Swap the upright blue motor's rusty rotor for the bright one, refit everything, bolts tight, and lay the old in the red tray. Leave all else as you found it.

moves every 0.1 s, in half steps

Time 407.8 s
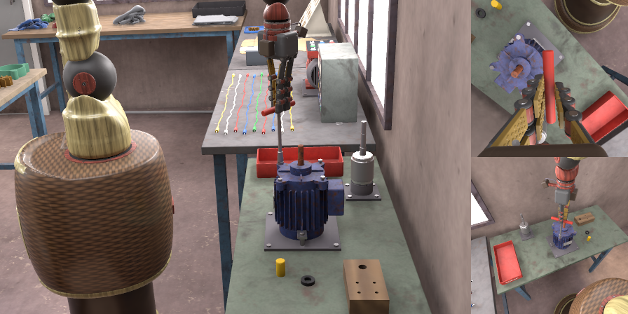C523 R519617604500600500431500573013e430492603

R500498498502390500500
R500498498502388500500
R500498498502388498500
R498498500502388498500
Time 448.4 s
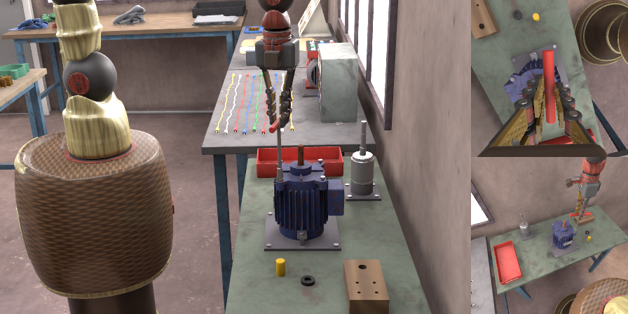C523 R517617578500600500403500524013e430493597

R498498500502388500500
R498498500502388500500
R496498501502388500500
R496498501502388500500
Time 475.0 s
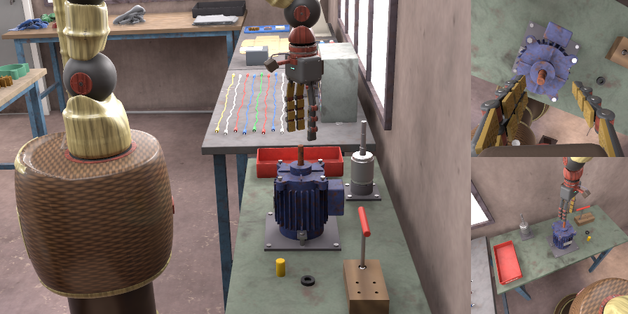C523 R532628587501600499539499408068e447498598

R490544516502536500500
R497558505500536500500
R496562501500536500500
R496562501500534500500
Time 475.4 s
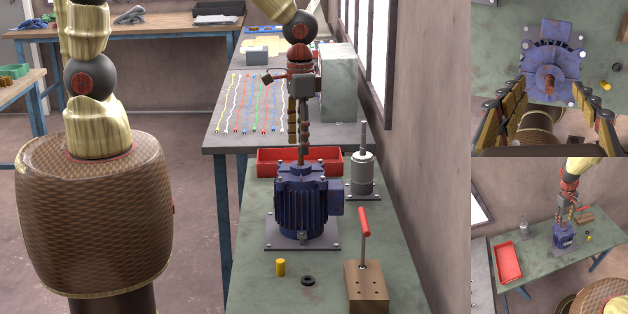C523 R531640591500600499510499400068e452502598

R496558501502532500500
R498544500502522498500
R498528498500510498500
hold
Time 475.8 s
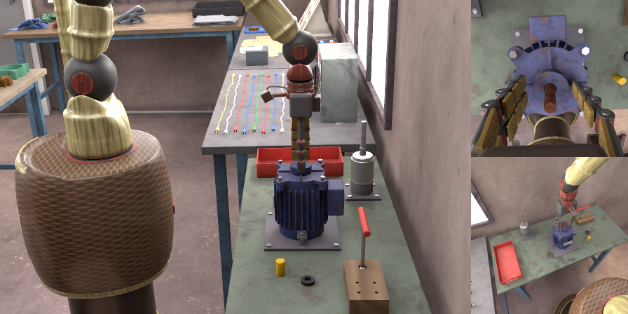C523 R531650591500600500493500400068e458506597

R498500500500500500500
hold
R498498500500500500460
R498496500500500500460
R498496500500500500460
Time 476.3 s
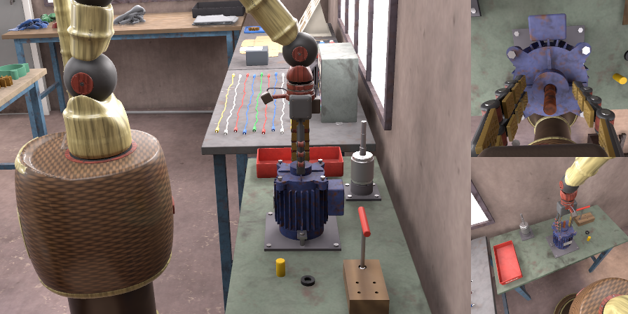C523 R531651591500600500493500400068e458507597

hold
hold
hold
hold
R498498500500500500460
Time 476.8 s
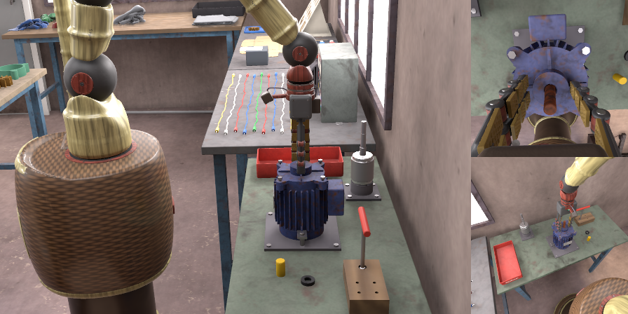C523 R531651591500600500493500400057e458507597

R498498500500500500460
R498498500500500500460
R498498502500500500490
R498498502500500500490
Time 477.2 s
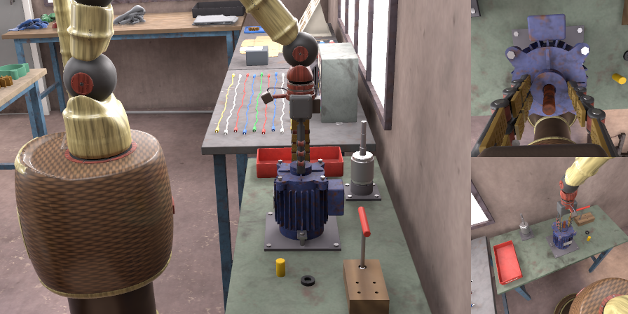C523 R531651590500600500493500400053e458507597

R498498502500500500490
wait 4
R498482502
R498464502
R498434502
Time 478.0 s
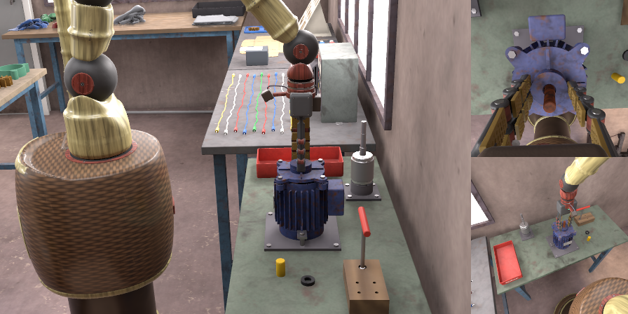C523 R531649591499600500493500400053e457505598

R498412500
R498396498
R498396500
R501412510
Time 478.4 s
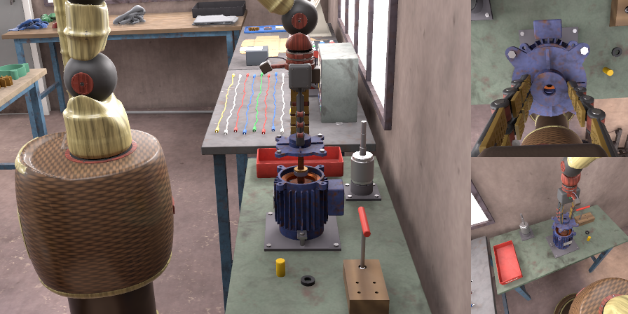C523 R531630591500600500493500400053e446498598

R503434524
R504464542
R503486560
R504504582
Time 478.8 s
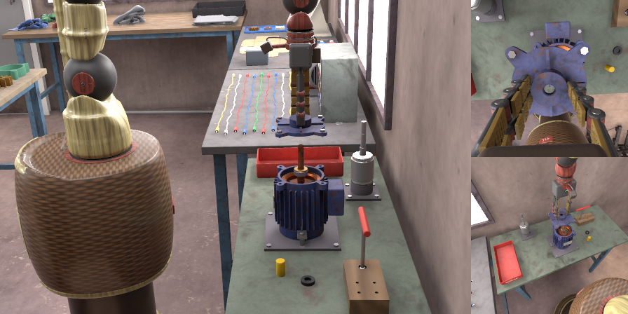C523 R531622597499600500493500400053e443496602

R504512596
R505522602
R505528602
R504534600
